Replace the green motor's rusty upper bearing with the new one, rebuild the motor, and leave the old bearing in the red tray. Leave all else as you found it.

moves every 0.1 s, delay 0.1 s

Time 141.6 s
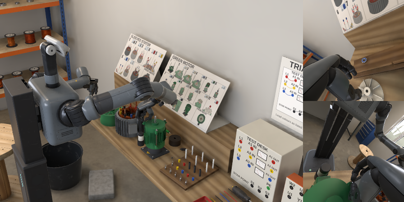C529 R487778697500600500400500494000t517534608i525554609m506545564r486543557e485695629 L400795807500600500479500402037t517480623i526427625m506427625r487460567e316763739

R500501500500452500500
R501501501500467500500
R501501501500487500500
hold
hold
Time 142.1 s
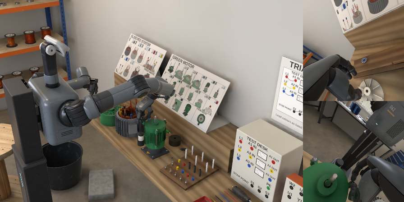C529 R487778696500600500414500449000t516534608i525554609m506545564r486543557e482697638 L400795807500600500479500402037t517480623i526427625m506427625r487460567e316763739

R500501501500501500500t502506497i500494496m500500499
Rt500501500i500499500m500500499
R500501501500502500500t500499500i500501500m500500501
Rt500498500i500502500m500500501
R500501501500502500500t500497500i500503500
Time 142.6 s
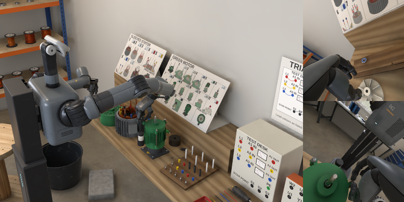C529 R487778696500600500413500451000t516533608i525555609m506545565r486543557e482697638 L400795807500600500479500402037t517480623i526427625m506427625r487460567e316763739

R500500501500505500500t500496500i500503500
R500500501500522500500i500503500
R501500501500540500500t501500500i500504500m500499504r500499504
R502500500500549500500m500500506r500499505
R502499500500551500500m500500506r500499505e509486459
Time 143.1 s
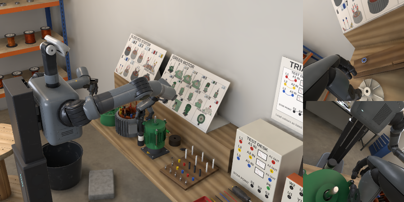C529 R487779697500600499400500499005t517531608i525560609m506544568r487542560e486696628 L400795807500600500479500402037t517480623i526427625m506427625r487460567e316763739

R501499500500552500500t500501500m500500506r500499505
R501499501500552500500r500499505
R501500500501551500500m500500503
R502500499501551499500
R502499499500551499500m500500501
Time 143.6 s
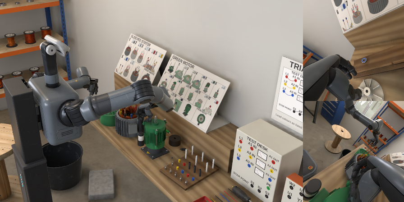C529 R488779697500600499434500575004t517531608i525561609m506544574r487540566e487690611 L400795807500600500479500402037t517480623i526427625m506427625r487460567e316762739

R501499500500551500500
R501500500500551500500
R501499500501548499500
R501499500501536499500e483472514
R501500498500524499500e490485508
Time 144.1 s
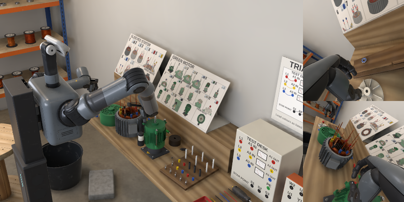C529 R489778698499600501522499598005t517530608i525561609m506544575r487540566e478672608 L400795807500600500479500402037t517480623i526427625m506427625r487460567e316762739

R501502497499518499500
R501501498499517499500
R500501499499516500500e496496506
R500500500500517499500
R500500500500527499500e503505504
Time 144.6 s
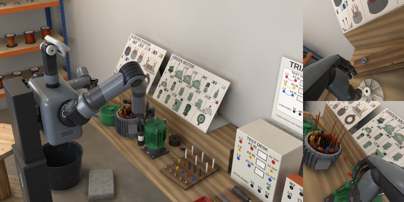C529 R489779697500600500552500585005t517531608i525561609m506544575r487540566e476669611 L400795807500600500479500402037t517480623i526427625m506427625r487460567e316763739

R500499500500541499500e510515506
R499501498500548500500t501501500e513522512
R499501498499551500500
R498501499499551500500
R498500500499551499500
